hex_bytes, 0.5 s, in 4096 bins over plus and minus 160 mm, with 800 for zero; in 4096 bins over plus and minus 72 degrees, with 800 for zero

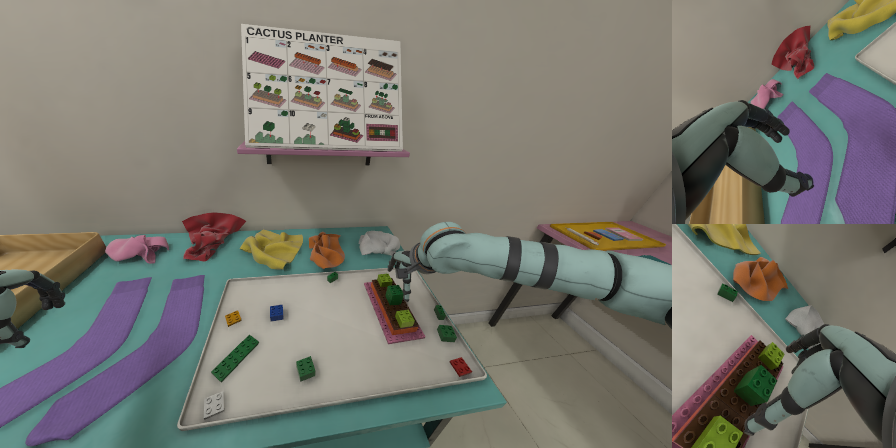R 179 401 411, 0 100 0, -19 0 98, 60, tips 13 -10 103, 13 89 104, 5 36 64. L -426 318 215, 0 100 0, 33 0 -95, 53, tips 13 -6 104, 18 -72 106, 3 -72 105. Base. Head -15 18. Camera 504, 3 51 86, 100 -6 0

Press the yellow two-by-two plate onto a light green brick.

BA685C80780380A77C9A88038D376480072176E8008008008047FF7FF80080080057A800800800800800800800800800800800800800800
